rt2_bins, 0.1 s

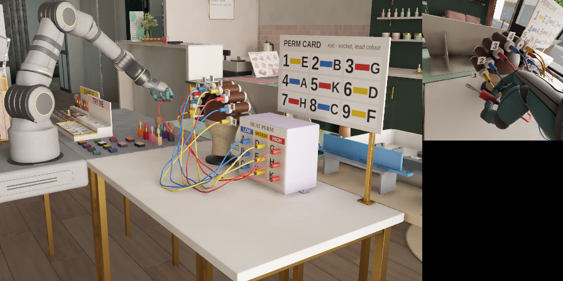R 563 169 211, 38 28 -88, 60 -80 1, 3, tips 16 27 90, 16 48 92, 6 38 52. Base. Camera -204 -1298 486, 53 81 -25, 83 -55 0

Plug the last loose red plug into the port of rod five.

0 126 115 136 130 128 114 255 128 128 128 128 128 128 128 128 128 128 128 128
